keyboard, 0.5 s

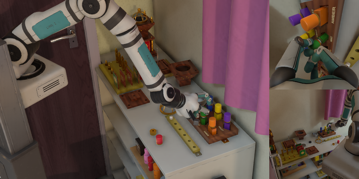R 189 1027 1355, 63 67 40, -69 23 69, 20, tips 0 -16 147, -22 7 87, -9 -14 111, -10 18 148, -39 -13 146. Base. Camera 1115, -4 55 83, 100 8 0

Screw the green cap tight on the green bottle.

> a2 w3 e23 x14 thumb 0 -13 8 ring -5 0 4
